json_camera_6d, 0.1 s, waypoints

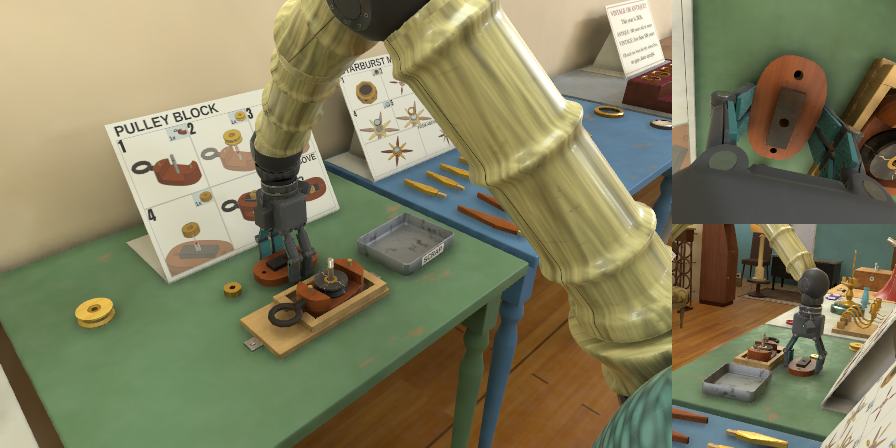R -94 71 980, 2 86 50, 67 36 -65, 77. Camera 569, -1 -87 -50
{"arm": {"position": [-0.094, 0.071, 0.980], "rotation": [0.739, -0.351, 0.575, 0.674, 0.360, -0.645], "gripper": 0.077}}

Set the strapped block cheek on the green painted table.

{"arm": {"position": [-0.095, 0.075, 0.982], "rotation": [0.736, -0.352, 0.579, 0.677, 0.361, -0.642], "gripper": 0.067}}
